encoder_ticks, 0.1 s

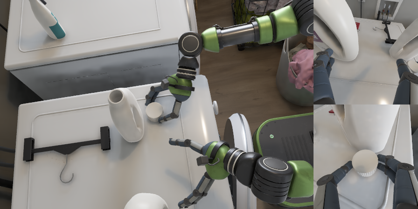R joints 1 19 65 64 -70 27, 715 -93 999, 74 33 -58, 41 -91 0, 53, tips 0 -37 146, 12 33 146, -12 33 146. L joints -4 3 104 43 -55 66, 669 133 1115, 85 4 -53, 5 -100 0, 126, tips 0 82 142, 12 -81 142, -12 -81 142. Torso joints 804. Camera 653 263 1885, 6 -39 -92, -99 12 -11
2063,2267,2783,2780,1246,2358,53,0,-37,146,12,33,146,-12,33,146,2004,2079,3230,2542,1420,2795,126,0,82,142,12,-81,142,-12,-81,142,804

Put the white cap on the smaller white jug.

2063,2267,2783,2780,1246,2358,52,0,-37,146,12,34,146,-12,28,146,2004,2080,3230,2542,1420,2795,126,0,82,142,12,-80,143,-12,-80,143,804
